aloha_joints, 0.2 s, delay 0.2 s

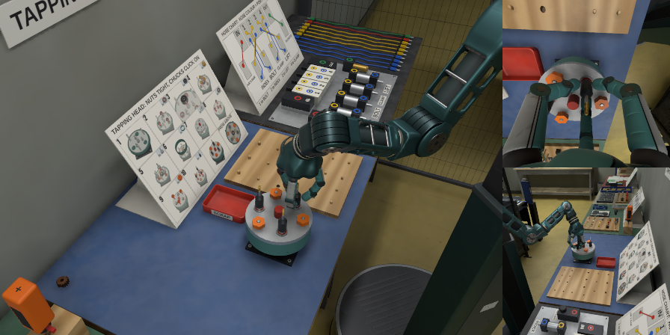R joints -97 26 91 -40 -103 -115, 93 450 110, 0 0 -100, -95 -31 0, 24, tips 0 -20 151, 18 10 151, -18 10 151. Torso joints 778. Base. Camera -535 771 846, 70 -23 -68, -32 -95 -1
[-1.696, 0.451, 1.580, -0.703, -1.802, -2.011, 0.16, 0.000, -0.020, 0.151, 0.018, 0.010, 0.151, -0.018, 0.010, 0.151, 0.778, 0.000, 0.000, 0.000]

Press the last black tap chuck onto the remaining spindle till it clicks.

[-1.692, 0.457, 1.666, -0.684, -1.815, -2.145, 0.19, 0.000, -0.022, 0.152, 0.020, 0.011, 0.152, -0.019, 0.011, 0.152, 0.778, 0.000, 0.000, 0.000]
